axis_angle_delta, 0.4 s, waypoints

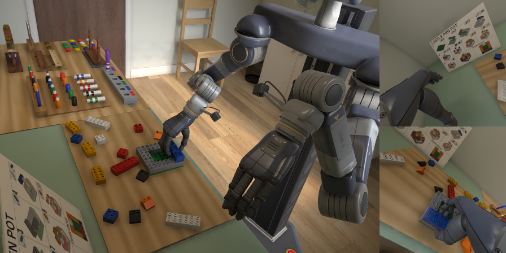R 379 -215 56, 0 1 -100, 98 -22 0, 37, tips 15 20 124, 24 73 126, 6 73 126, -10 40 61, -22 39 55. L 547 187 288, 0 0 -100, -100 0 0, 96, tips 15 12 123, 21 -106 124, 4 -106 125, -13 -107 122, -28 -104 102. Base. Camera 962 393 718, -61 -57 -55, -74 66 12

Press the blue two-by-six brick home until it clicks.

right position: -1.2 0.2 2.3; rotation: 0.08 1.00 -0.01 2.6; gripper: 3.8; thumb: -0.1 0.0 0.0; index: 0.0 0.0 0.0; middle: 0.0 -0.1 0.0; ring: 0.0 0.0 0.3; little: 0.1 0.0 0.3
left position: 0.0 0.0 0.0
base: 0.0 0.0 0.0
